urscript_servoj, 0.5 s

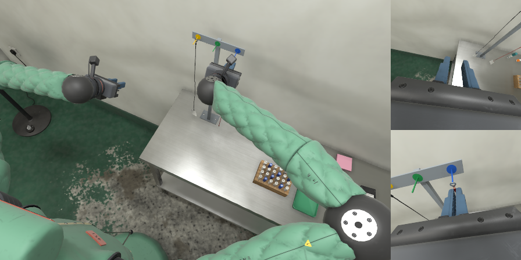R joints -43 139 50 118 -139 56 99, 856 -179 537, 93 0 -36, 0 -100 0, 4. L joints 89 54 -67 139 -122 97 77, 642 183 472, 74 0 -67, 0 -100 0, 26. Torso joints 679. Camera 203 -330 1235, 44 19 -88, 43 -90 2
servoj([-0.7581, 2.4238, 0.8752, 2.0560, -2.4258, 0.9779, 1.7335]) # right
rq_move(246) # right
servoj([1.5549, 0.9428, -1.1686, 2.4259, -2.1278, 1.7012, 1.3443]) # left
rq_move(195) # left
set_torso([0.679])

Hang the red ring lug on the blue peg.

servoj([-0.7727, 2.4383, 0.8763, 2.0183, -2.4249, 0.9582, 1.7254]) # right
rq_move(254) # right
